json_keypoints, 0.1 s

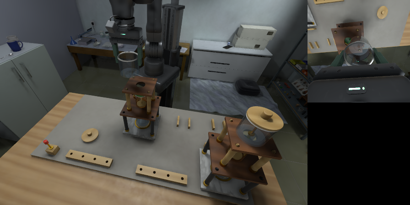R 454 141 396, 0 0 -100, 39 -92 0, 83. Base. Camera 837 521 655, -62 -41 -67, -57 82 2
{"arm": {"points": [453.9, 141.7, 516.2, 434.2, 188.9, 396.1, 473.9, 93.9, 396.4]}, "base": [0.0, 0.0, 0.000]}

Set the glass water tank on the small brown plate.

{"arm": {"points": [446.1, 178.2, 513.7, 427.8, 222.7, 393.8, 464.8, 134.3, 393.6]}, "base": [-0.1, 0.1, 0.000]}
